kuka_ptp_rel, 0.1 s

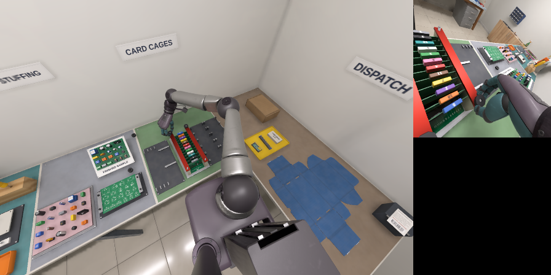R joints 19 87 72 59 -40 80 -99, 577 174 98, 0 0 -100, -63 77 0, 20, tips 15 29 124, 25 64 125, 6 64 125, -10 40 62, -21 40 56. Torso joints 807. Base. Camera 10 130 824, 52 -19 -84, -34 -94 0

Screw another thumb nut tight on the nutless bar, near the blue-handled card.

PTP_REL {A1 2.16, A2 -1.14, A3 -0.94, A4 3.85, A5 0.34, A6 -6.07, A7 6.33}
GRIP(4.4)
SET_ring({ring_x 0.0, ring_y 0.0, ring_z -1.1})
SET_little({little_x -0.6, little_y 0.0, little_z -1.6})
